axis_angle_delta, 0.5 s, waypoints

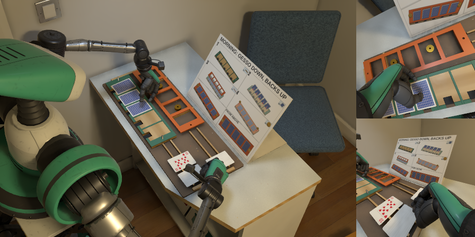R 488 -147 834, 8 64 -77, 96 15 22, 0, tips 21 44 80, 17 48 125, 6 44 74, -10 40 66, -23 39 59. L 527 257 830, -56 -20 -81, -81 -7 58, 22, tips 15 -21 124, 15 -72 125, 7 -44 69, -10 -41 62, -22 -39 56. Base. Camera -155 -789 2099, 42 52 -74, 78 -62 1

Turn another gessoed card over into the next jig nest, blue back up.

right position: 0.0 0.0 0.5; thumb: 0.1 0.0 0.1; index: 0.0 0.1 0.0; middle: 0.0 0.0 0.0; ring: 0.0 0.0 0.0; little: 0.0 -0.1 0.0
left position: 0.3 -1.9 3.2; rotation: -0.11 -0.99 -0.13 6.7; gripper: 3.2; thumb: 0.0 0.7 0.0; index: 0.0 -0.8 0.0; middle: 0.0 0.0 0.5; ring: 0.0 0.0 0.4; little: 0.0 0.0 0.3
base: 0.0 0.0 0.0
